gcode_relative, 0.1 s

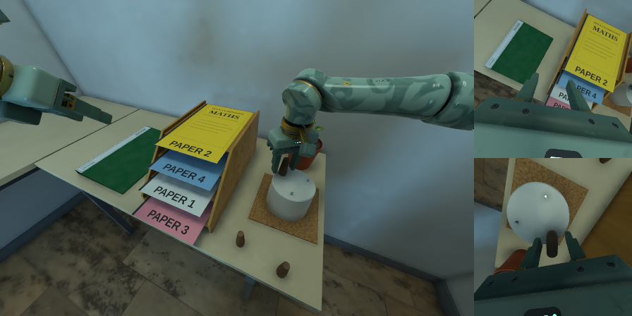R 511 -200 137, 0 1 -100, -7 100 1, 46. L 552 231 315, 62 -19 -76, -31 -95 -2, 55. Base. Head -9 43. Camera 217 -14 468, 73 -12 -68, -16 -99 0

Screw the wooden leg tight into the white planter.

T1 G91 G1 X0.5 Y0.1 Z0.2 A0.0 B0.1 C-0.2 S31.0
